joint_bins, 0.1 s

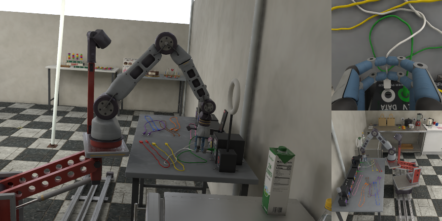R joints 14 35 113 0 36 -89, 764 -116 847, -7 2 -100, 26 97 0, 0, tips 18 -7 132, 18 6 132, -18 7 131, -18 -8 131. Torso joints 389. Base. Camera 102 -1637 1420, 28 93 -21, 96 -28 7

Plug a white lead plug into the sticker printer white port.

128 128 128 128 128 128 0 128 129 127 128 127 126 128 127 126 128 129 126 128 128 128 128
